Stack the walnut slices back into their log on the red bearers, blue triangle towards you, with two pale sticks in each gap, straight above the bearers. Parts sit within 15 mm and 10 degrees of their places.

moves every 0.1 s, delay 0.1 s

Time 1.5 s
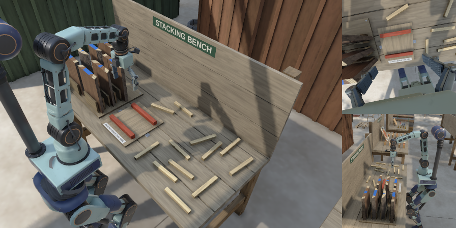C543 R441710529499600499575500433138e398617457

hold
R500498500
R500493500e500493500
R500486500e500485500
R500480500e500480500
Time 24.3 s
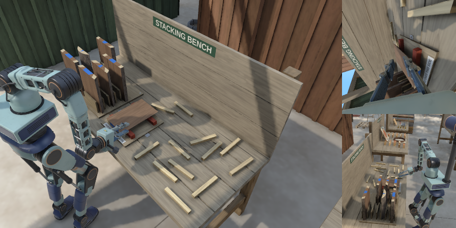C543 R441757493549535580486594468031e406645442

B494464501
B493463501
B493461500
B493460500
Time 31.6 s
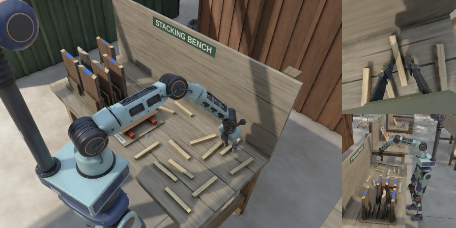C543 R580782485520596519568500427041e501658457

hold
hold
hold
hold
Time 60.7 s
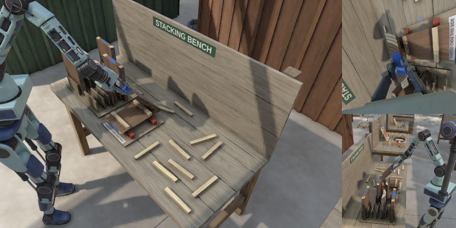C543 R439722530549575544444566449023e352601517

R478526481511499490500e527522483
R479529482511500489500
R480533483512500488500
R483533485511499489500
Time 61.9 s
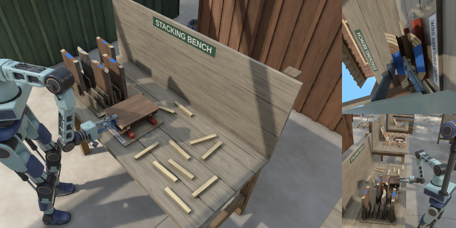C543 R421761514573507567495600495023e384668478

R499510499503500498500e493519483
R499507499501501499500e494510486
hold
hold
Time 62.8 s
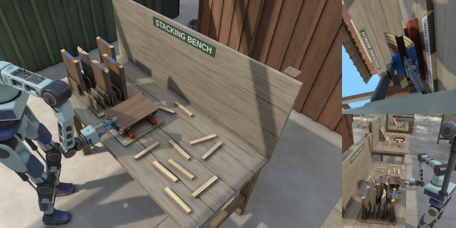C543 R421765513574499568500600501031e380678470

R495501495e496499491
R486500487e490499479
R481498481499500501500e488494475
R482495479498500502500e487490475
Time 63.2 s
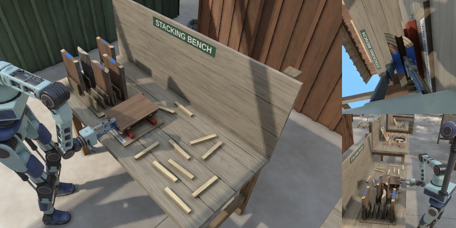C543 R418765511574500567500600500031e378678466

R492489480495500505500
R505479480490499511500e498443501
R518472482485498516500
R528468484481498520500
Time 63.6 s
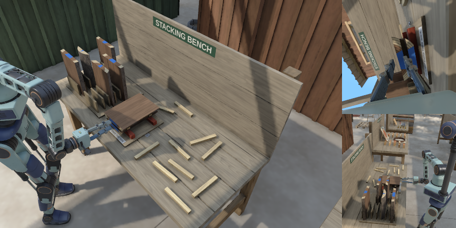C543 R415760502573512567491599492031e375665460

R535471491479499523500
R541476499477499524500
R544483506477499524500
R543491510478499523500
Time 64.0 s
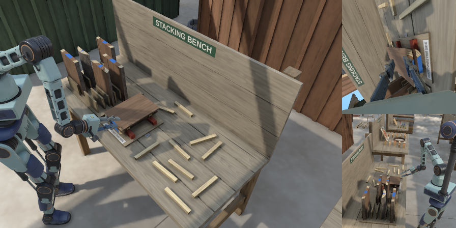C543 R429748497561554559461584463031e372627481

R537498510481500519500
R530502508484500514500
R518504506490500509500
R508503503495501504500
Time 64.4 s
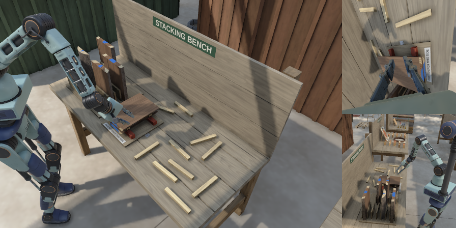C543 R445746501539583540441556442031e371619503

hold
hold
hold
B504499504
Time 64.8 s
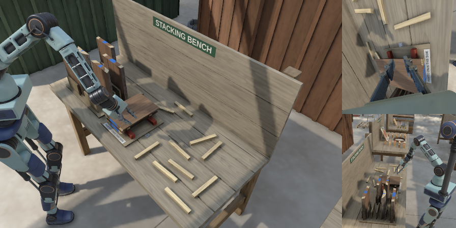C543 R447746502537586536438551440031e372620507

B514498517
B528496535
B540495550
B548494559
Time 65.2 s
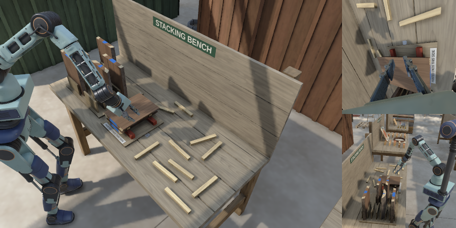C543 R453746510535586538442552437031e377620511

B551494562
B548494559
B540495550
B528496536
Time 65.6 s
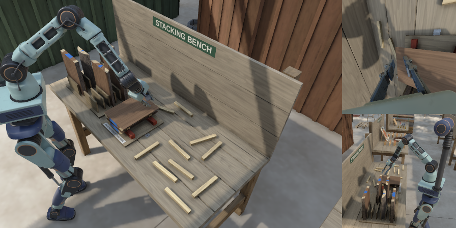C543 R471747541527586543454551427031e396620528

B513498517
hold
R499498499
hold
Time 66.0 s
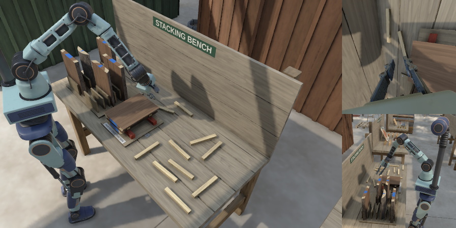C543 R476747553524586545459551424031e403620535

hold
hold
R506504506495500503510
R513510512488500507500
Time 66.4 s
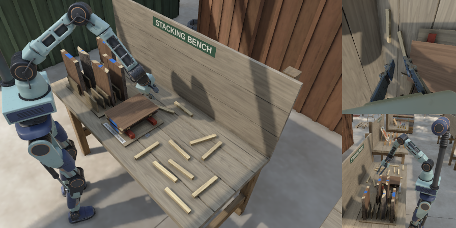C543 R476746553524586545459551424031e402620535

R519518519483499509500
R521524521480500510500
R518531518479500510500
R513534514480500509500
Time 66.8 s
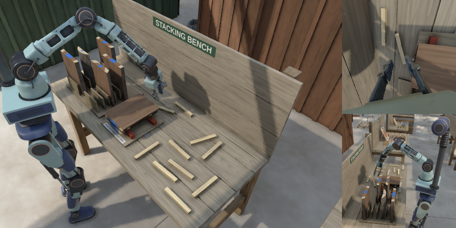C543 R483753559512596524455527415041e404635551

R507530507485501507500
R503522503491501504500
R502511501496500501500
R501503501
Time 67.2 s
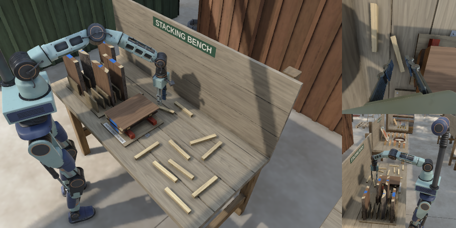C543 R487766563500600500453500412041e408658559

hold
hold
R501511501
R502521501500501500500
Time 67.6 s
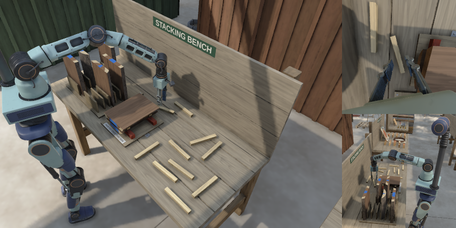C543 R487767563500600500453500412041e408659559

R501527500
R501525501
R500521500
R500516500
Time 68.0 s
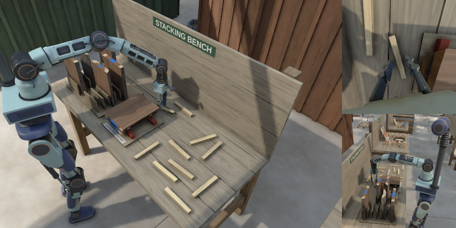C543 R487777564500600499452499412041e409667558

R501508500
R500503500
hold
hold
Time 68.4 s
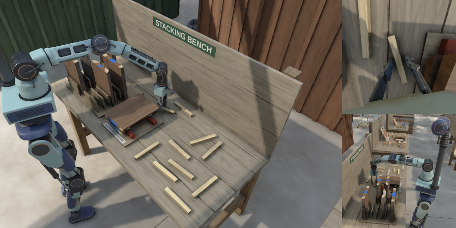C543 R487782563500600499452499412041e410670557

hold
hold
R500499500
hold
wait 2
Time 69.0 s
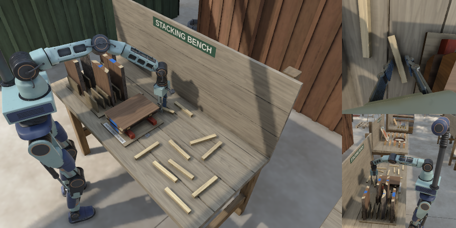C543 R487781564500600500452500412041e410670557

R500500500500500500460
hold
hold
hold
hold
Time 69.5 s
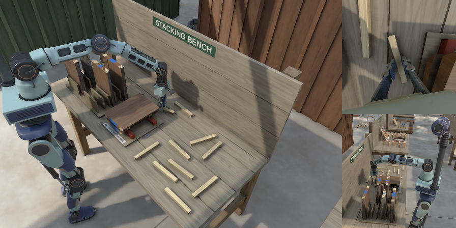C543 R487781564500600500452500412020e410670557

hold
hold
hold
R500494500
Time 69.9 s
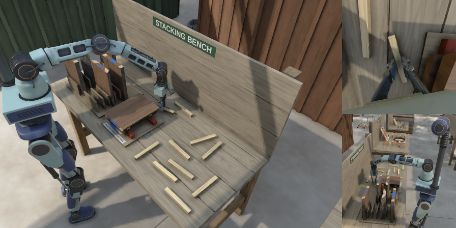C543 R487781564500600500452500412019e410670557

R500484500500499500500e498490504
R501476502500492500500e498485503
R504474505500482500500e499486500
R507473507500474500500e501490498
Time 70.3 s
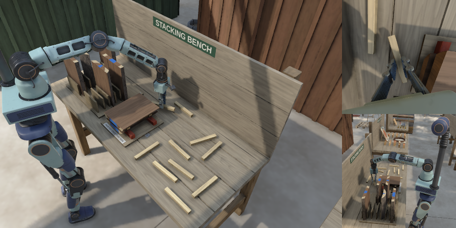C543 R488774564500600500461500408019e409666558

R508473508500470500500
R507473507500468500500
R505473506500467500500
R503473505500466500500
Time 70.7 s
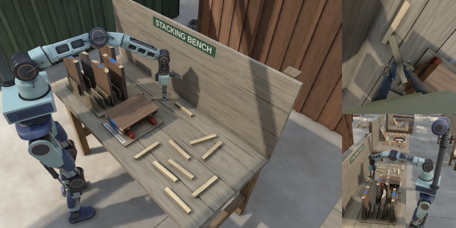C543 R491762567500600500506500400019e409661557

R498475502499467500500
R494477499499467500500
R490478497500466501500
R487481493500467501500
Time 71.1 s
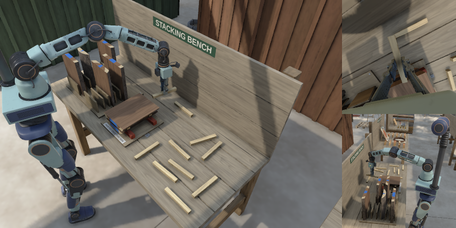C543 R489751568500600500555500416019e408652556

R484484491500467500500
R482488490500466500500e488471499
R481491489499467500500
R480495487499466500500
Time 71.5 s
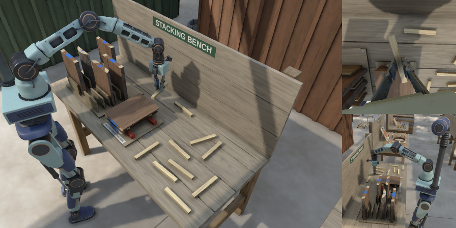C543 R482745564500600501589500454019e404639555

R479498486499467500500
R479501485499467501500
R479504486500466501500
R479506485500467500500
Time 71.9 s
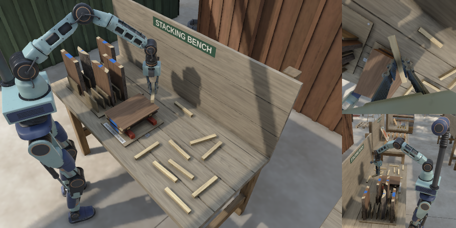C543 R473744558500600500600500503019e400627551

R478507484500467500500e495484488
R478508483499467500500
R479509484499470500500
R482510486500476501500
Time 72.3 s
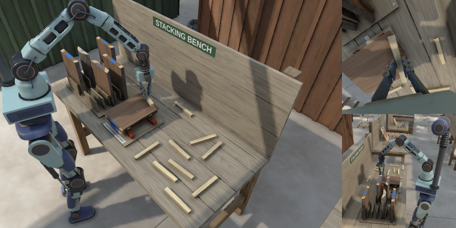C543 R463748551501600500586500551019e398620545

R488512492500485501500
R494515496500493500500
R498514499500498500500
R500509499
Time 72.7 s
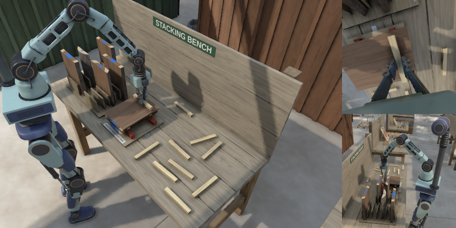C543 R458754547500600500574500567019e399619541

hold
hold
R500502500500500500523
hold
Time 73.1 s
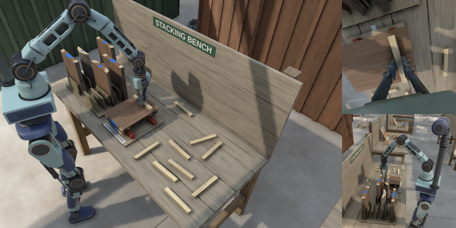C543 R459755547500600500574500567019e400620541

hold
hold
hold
hold
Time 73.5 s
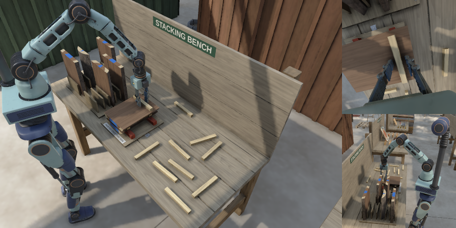C543 R458755547500600500574500567042e400620541

R500498500
R500489500
R501480498
R509479490499500499500
R519486479
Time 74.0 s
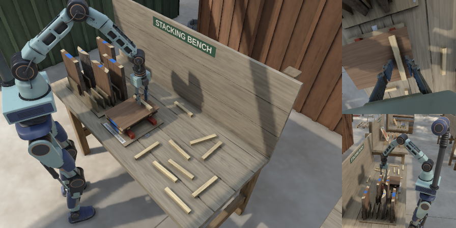C543 R459751547500600501574500567042e398617540

R528492469498501499500e508506491
R531497462496501497500
R532503460495501496500
R532508460496501496500
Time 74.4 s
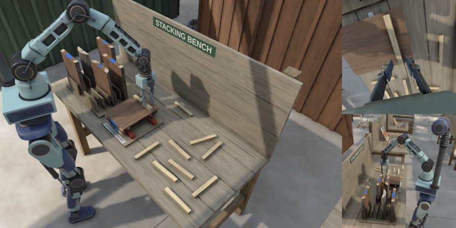C543 R470746534503600497575500567042e401619536

R532513459495501495500
R531516460495501495500
R530517461495501495500e516525492
R530518460495500495500
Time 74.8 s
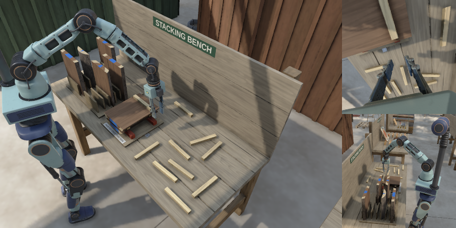C543 R483751517508599490576500565042e408628530

R529519461495500495500
R529519460495501495500
R529518461496501495500
R528518463496501496500
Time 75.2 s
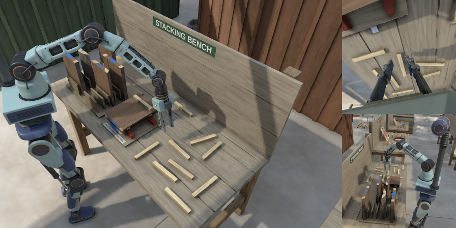C543 R496760499514597482576501565042e416641525

R523516471
R516513480
R508507489
hold
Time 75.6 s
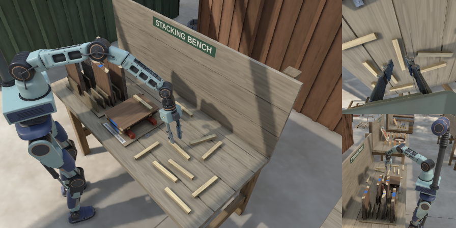C543 R506767486517596479577501564042e420655517

R501500501
hold
hold
R502511499
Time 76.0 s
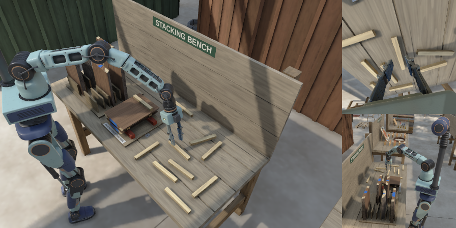C543 R507767485517596479577500564042e421656516

R505521498
R505527496
R505524495
R504520496
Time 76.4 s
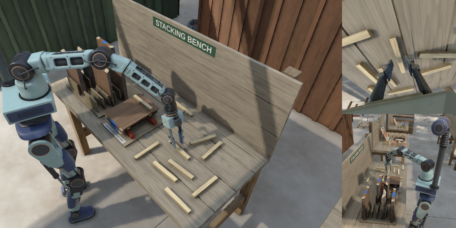C543 R509775484517596479577501564042e422663514

R503516497
R502509498
hold
hold
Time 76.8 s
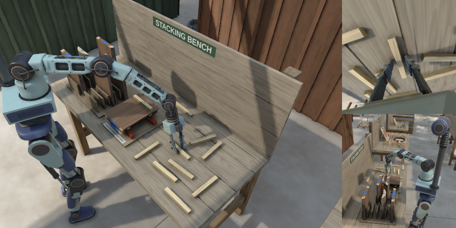C543 R510782483517596479577501564042e422672512

hold
R500500500500500499460
R500500500500500500460
R500499500500500500460
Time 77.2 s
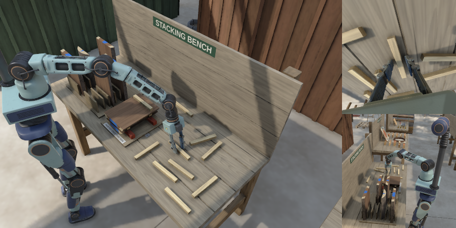C543 R510782483518596479577500564041e422671512

hold
R500500500
hold
R500499500
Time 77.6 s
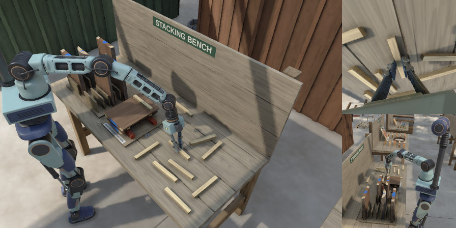C543 R510781483518596479577500564019e422671512

R498489501
R495480503500503500500e499479511
R488476507500511500500
R480479510500520501500
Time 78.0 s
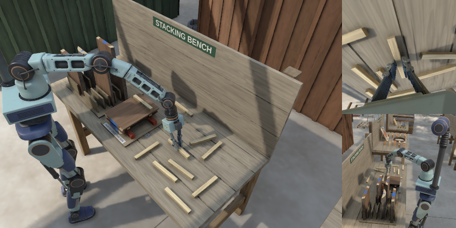C543 R509777483518596479578499563019e422666514

R474480512500528501500
R470479513500532501500
R469479514500534501500
R470480514500535501500
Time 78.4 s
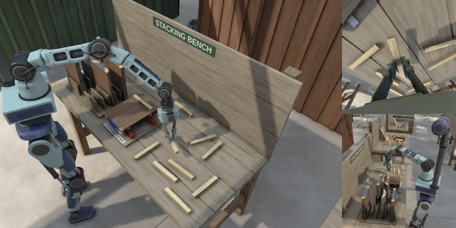C543 R499768488509596474596499529019e420655525

R472482513500535501500
R473483512500534501500
R472485512501535501500e495494514
R473485512500535501500
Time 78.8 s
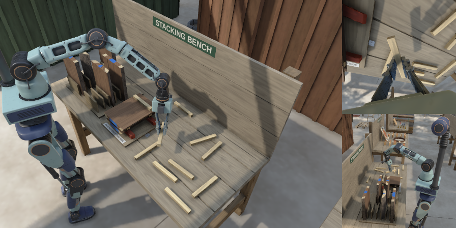C543 R486759494494596473597499477019e416648533

R473487512500534501500
R473488512500534501500
R472488511501535501500
R473490512501534501500
